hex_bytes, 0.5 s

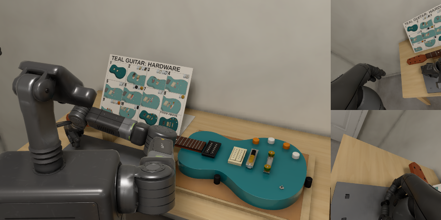R -381 792 1075, 0 100 0, -58 0 81, 0, tips 17 35 106, 19 57 108, 7 43 66, -9 40 59, -21 40 53. L -529 357 921, 1 100 1, -1 1 -100, 96, tips 15 12 123, 21 -106 124, 4 -106 125, -13 -107 122, -28 -104 102. Base. Camera 817, -1 51 86, 100 2 0

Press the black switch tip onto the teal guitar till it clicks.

7E87D05D1800800800FFF80080080080080080080080D7ED7F48097FC800800800800800800800800800000800800800800800800800800800800800800800800800800800800
